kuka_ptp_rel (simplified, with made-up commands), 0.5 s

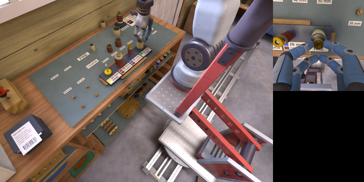R joints 9 12 139 0 30 78, 625 -53 937, 0 0 -100, 5 -100 0, 18, tips 19 -17 147, 18 17 146, -18 7 143, -18 -7 143. Torso joints 408. Base. Camera 228 465 1444, 32 -38 -87, -75 -66 1

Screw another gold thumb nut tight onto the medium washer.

PTP_REL {A1 -2.74, A2 1.01, A3 -1.29, A4 -0.06, A5 0.34, A6 62.88}
GRIP(2.3)
SET_index({index_x 1.0, index_y -1.4, index_z -0.1})
SET_middle({middle_x 0.0, middle_y -1.3, middle_z 0.0})
SET_ring({ring_x 0.0, ring_y 1.1, ring_z 0.9})
